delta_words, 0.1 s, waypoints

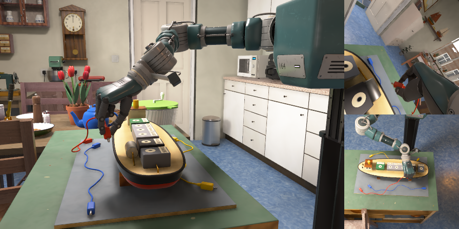R -159 169 682, -30 95 5, -74 -20 -65, 3, tips 17 33 124, 16 57 125, 6 45 62, -10 43 56, -22 42 51. Camera 1136, 0 19 98, 100 0 0

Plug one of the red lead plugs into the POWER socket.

R right 28 up 16 away 30 tipaway 10 ccw 5 tipleft 8 close 3t502526489i505474487m500499501r500500500l501499501
